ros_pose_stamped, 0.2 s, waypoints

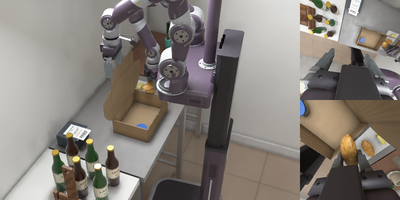R 247 -171 135, -1 -2 -100, 76 -66 1, 46. L 302 222 497, 0 -1 -100, 0 -100 1, 94. Base. Camera -228 1487 1443, 22 -74 -63, -96 -28 0
right_pose: {position: {x: 0.2467, y: -0.1710, z: 0.1352}, orientation: {x: 0.910, y: 0.415, z: -0.006, w: 0.007}}
right_gripper: {position: 0.0464}
left_pose: {position: {x: 0.3017, y: 0.2223, z: 0.4974}, orientation: {x: 1.000, y: -0.001, z: 0.000, w: 0.003}}
left_gripper: {position: 0.0940}
base: {forward: 0.0000, left: 0.0000, turn_left: 0.000}

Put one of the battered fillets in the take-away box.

right_pose: {position: {x: 0.2524, y: -0.1339, z: 0.1376}, orientation: {x: 0.941, y: 0.338, z: -0.002, w: 0.002}}
right_gripper: {position: 0.0433}
left_pose: {position: {x: 0.3015, y: 0.2226, z: 0.4974}, orientation: {x: 1.000, y: -0.001, z: 0.001, w: 0.004}}
base: {forward: 0.0002, left: 0.0000, turn_left: 0.000}
